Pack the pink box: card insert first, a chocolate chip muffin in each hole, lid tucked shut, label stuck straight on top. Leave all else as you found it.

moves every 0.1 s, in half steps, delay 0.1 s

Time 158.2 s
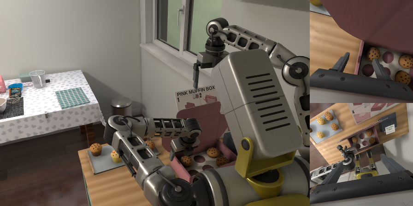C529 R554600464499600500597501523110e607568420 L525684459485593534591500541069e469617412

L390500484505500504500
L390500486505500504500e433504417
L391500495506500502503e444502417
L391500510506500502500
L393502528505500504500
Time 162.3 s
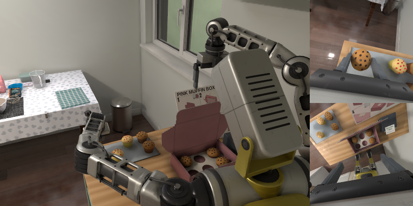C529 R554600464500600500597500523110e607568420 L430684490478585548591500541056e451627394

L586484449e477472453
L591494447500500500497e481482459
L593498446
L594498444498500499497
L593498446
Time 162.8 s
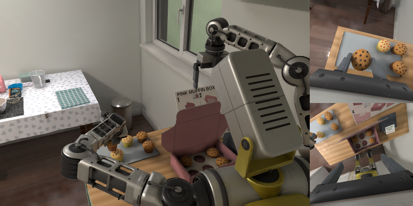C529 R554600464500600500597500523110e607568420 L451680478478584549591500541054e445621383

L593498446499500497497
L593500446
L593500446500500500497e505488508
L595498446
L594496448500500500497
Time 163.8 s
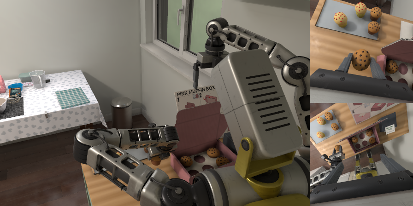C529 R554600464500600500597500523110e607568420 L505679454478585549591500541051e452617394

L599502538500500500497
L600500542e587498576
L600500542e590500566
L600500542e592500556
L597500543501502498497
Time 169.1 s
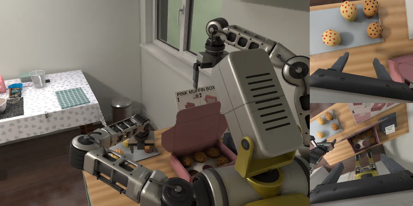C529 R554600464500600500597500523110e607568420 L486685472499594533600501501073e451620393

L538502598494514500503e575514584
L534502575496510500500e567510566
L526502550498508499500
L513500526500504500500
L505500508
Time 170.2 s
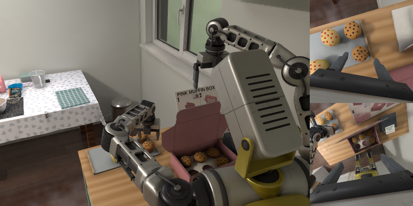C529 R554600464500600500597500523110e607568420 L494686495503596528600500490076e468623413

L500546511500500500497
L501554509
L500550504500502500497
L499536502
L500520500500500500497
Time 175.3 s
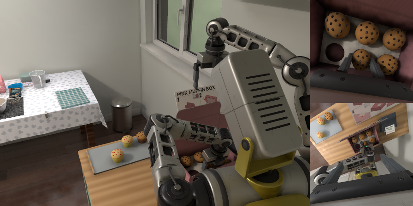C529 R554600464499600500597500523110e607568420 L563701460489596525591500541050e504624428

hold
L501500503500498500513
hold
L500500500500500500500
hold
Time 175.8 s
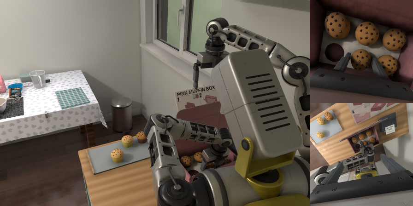C529 R554600464500600500597500523110e607568420 L563701460489596525591500541063e504624428

L500496500
L500480500
L498460499
L494434500
L482420497500500500503
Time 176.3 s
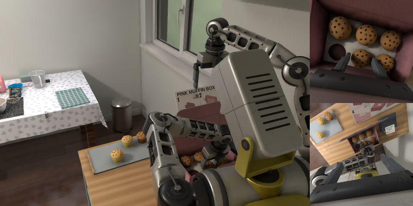C529 R554600464500600500597500523110e607568420 L563696460489596525591500541063e503622427

L446440495504500501500e447454482
L412474490506500502500
L393494489505500504500
L388498490505500504500
L391500489505500504500
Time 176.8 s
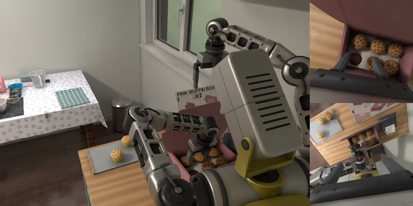C529 R554600464499600500597500523110e607568420 L543684458487595529591500541066e487613422

L391500489506500502503e412492445
L390500491506500502500e416492438
L391498489505498504500e420498434
L391498489505498504500e423502426
L390500491505500504503
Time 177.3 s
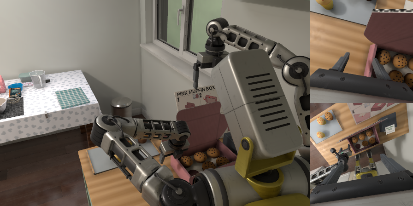C529 R554600464499600500597501523110e607568420 L514684455485593534591500541069e463612406

L392500504506500502500
L398500521506500502500
L414502551505500504500
L432504577507500505500e502504505
L449504596507500505500e518498530
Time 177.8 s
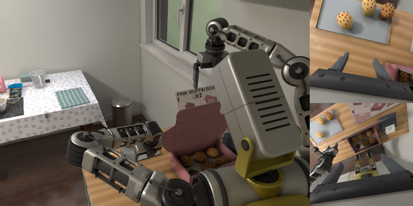C529 R554600464499600500597500523110e607568420 L488684461483591539591500541072e449615389

L459502602507500503500
L477504607506500502500
L491502610507498503503
L509502612507500503500
L520502610507500503500e570516574
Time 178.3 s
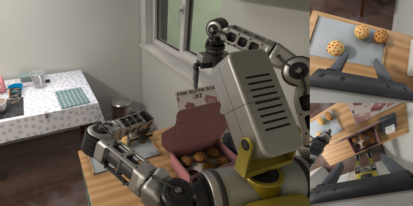C529 R554600464500600500597500523110e607568420 L479685488480588544591500541075e457618401

L527502609507500503500e581518574
L529500603507500503500e586524567
L525500580
L518500554504500501500
L511500528
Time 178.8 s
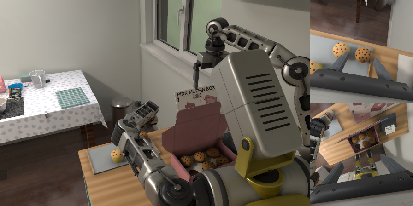C529 R554600464500600500597500523110e607568420 L484686513478585547591501541075e476624418

L507500511
hold
hold
L499512504501500498497
L496528509
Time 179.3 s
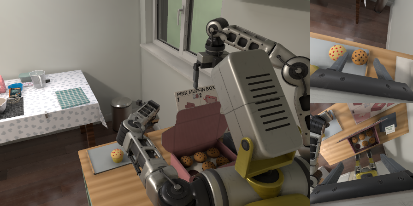C529 R554600464500600500597500523110e607568420 L485686516478585548591500541074e480625421

L496546511500500500497
L497554507
L497550503500502500497
L499536502
L500518500502500501497
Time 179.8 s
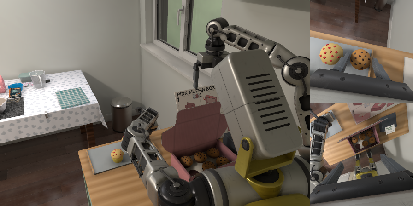C529 R554600464500600500597500523110e607568420 L484697518479585548591500541065e484633422

L500506500
hold
L500500500500500500497
hold
L500500500498500499497
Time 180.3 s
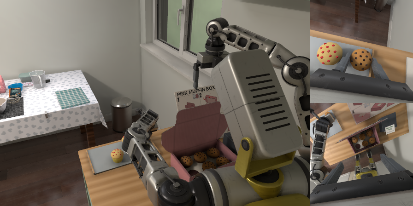C529 R554600464500600500597500523110e607568420 L484699518478585549591500541060e484634422

hold
L500496500500500500497
L500480500
L498462495500500500497
Re500498500 L494444472e455448479
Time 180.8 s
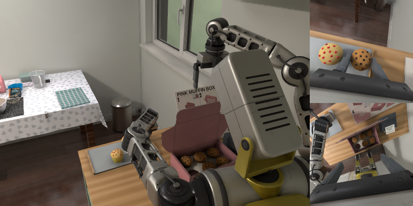C529 R554600464500600500597500523110e607568420 L484697518478585548591500541057e484633422

L490438443500500500497
L481454414
L479476396500500500497
L480488390e418464424
L484488389498500499497
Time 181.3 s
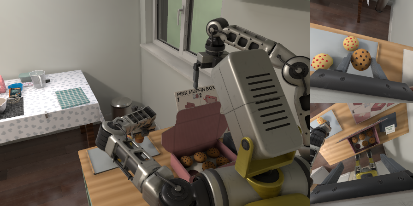C529 R554600464499600500597501523110e607568420 L481685498478584549591500541055e465620410

L497486390
L509486390500500500497
L526484392e461486438
L537484396498500499497e475484452
L551486404e486486469
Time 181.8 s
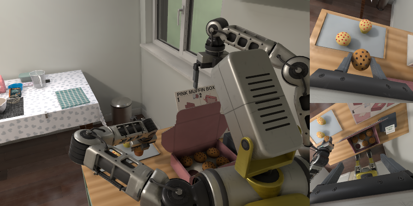C529 R554600464500600500597500523110e607568420 L483681469479584549592500540053e450615391

L565488413498498499497
L584490438
L601494465
L611500484497500501497e566482587
L614504494e579486592
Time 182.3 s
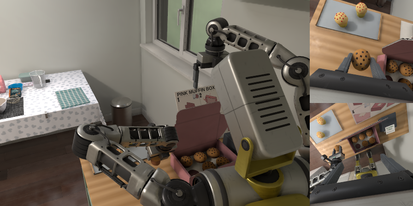C529 R554600464500600500597500523110e607568420 L504678453478585549591500541051e453612393

L614502498e587490586
L613502496501500498497e593494576
L610500497e597498567
L606500497e598502556
L584500498500502500500
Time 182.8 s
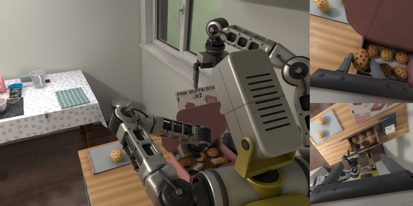C529 R554600464500600500597500523110e607568420 L534679452478585548591500541050e476609415

L556502498
L528500500
hold
hold
hold
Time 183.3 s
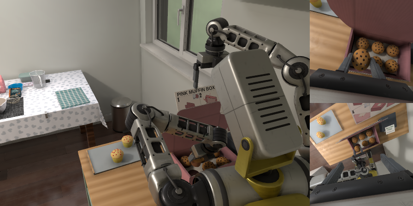C529 R554600464500600500597500523110e607568420 L545679452478585548591500541050e489610422

hold
L500510500
L500526500
L500548500
L499562502
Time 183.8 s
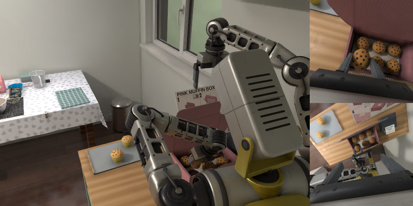C529 R554600464500600500597500523110e607568420 L545683452478585548591500541050e489612422

L499570502500498500500e515540512
L500566500e515534510
L501550498
L499534497
L500516500
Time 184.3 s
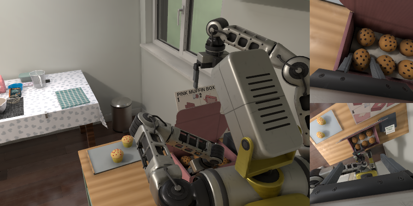C529 R554600464499600500597500523110e607568420 L545698452478585548591500542050e492621425

hold
hold
hold
R481506504497502514494e511508515 L500500500500500500513
R463512507492504527487e521516529
R444512511486508542500
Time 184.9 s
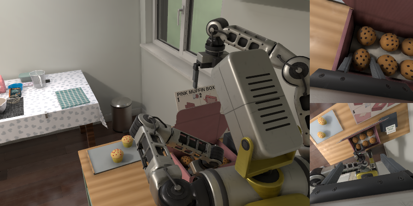C529 R552600464496600499597504523109e608568421 L545700452478585548591500541051e492622425

R431506512482510553494
R426496515481514557500
R430488516478518558494 L500498500
R437478519476522557500 L500488500
R447468523473524554493 L500474500500500500497
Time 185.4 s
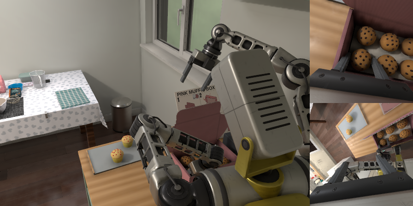C529 R535601467452587487587549508085e615575431 L545700452478585548591500541063e492622425

R456462526472524551500e530522522 L500452500
R465458531471526549494e529522520 L500432500
R475454538470528546500 L498422499500500500497
R481452544468530546494 L500426500
R491450552466530545500 L500444500500500500497e493464489
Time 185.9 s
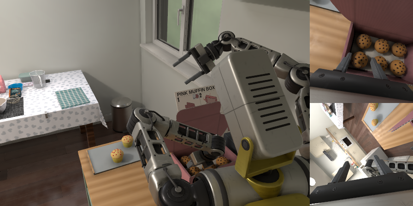C529 R524591475416552484554580473072e623582438 L545686452478585548591500541057e489614423

R500452556466530545493 L500464500
R511456562465530542500 L500482500500500500497
R518460567462530539494
R526464572461532536500 L500500500500500500497
R534470575461532536493
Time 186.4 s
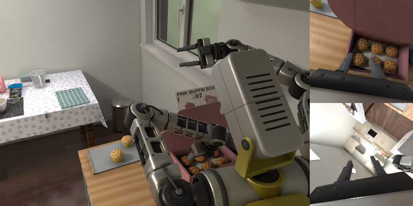C529 R524579489401516497514579440053e630590443 L545677452478585548591500541051e488609421

R542476576461530536500e529524509 L500502500500500500497
R548486578461530535494
R555494581460532532500 L500500500500500500497
R560500578458530531494
R552504565465524525500 L502500501500500500497
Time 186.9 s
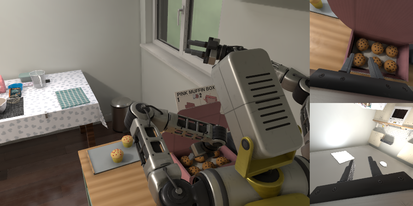C529 R536573511405486529468544416040e638597445 L545677452478585548591500541042e488609421

R537506544477518517500 L500500500
R519506522488510508500 L500500500500500500497
hold
hold
hold
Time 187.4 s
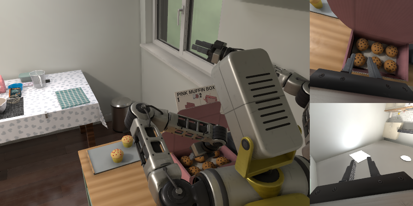C529 R545574522413481545452522415034e641600446 L545677452478585548591500541036e488609421

hold
hold
R498498499 L500500500500500500497
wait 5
B500500504
B500500516
B500500533
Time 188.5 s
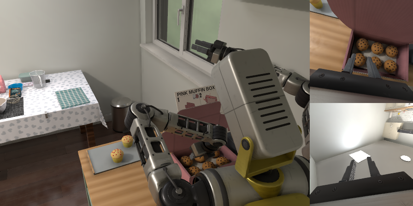C529 R544574522412481544452523415034e641600446 L544677452478585548591500541033e488609421

R494500500 L496500499 B500500549
B500500560
R496500498 B500500566
B500500567
L500500500 B500500564
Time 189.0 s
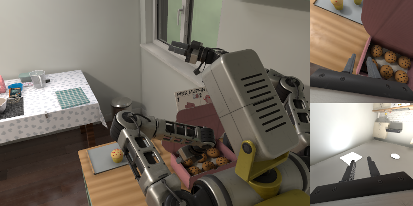C529 R518574515407481530466523409034e623600458 L529677447471585544583500555033e477609405

B500500555
B500500542
B500500526
R504500501 L502500501
R506500503 L503500503
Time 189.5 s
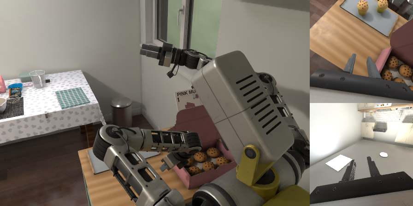C529 R486574501402481510485523404034e603600465 L511677436463585537570500571033e469609387

hold
hold
L499500499
hold
hold
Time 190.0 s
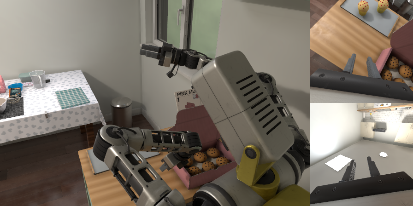C529 R486574501402481510486523404034e604600465 L511677436463585537570500571033e470609387

hold
E488500
E462500
E429500
E402500
E392500
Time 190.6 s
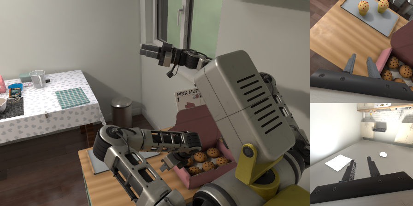C529 R486574501402481510486523404034e604600465 L511677436462585537570500571033e470609387

E403500
E433500
hold
hold
hold
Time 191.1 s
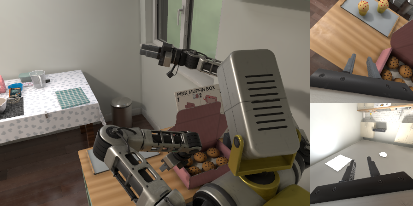C529 R486574501402481510486523404034e604600465 L511677436462585537570500571033e470609387

hold
hold
hold
R506500529496516501500
R514498562492532503500
R530498591487546504500 L499496504500506500500
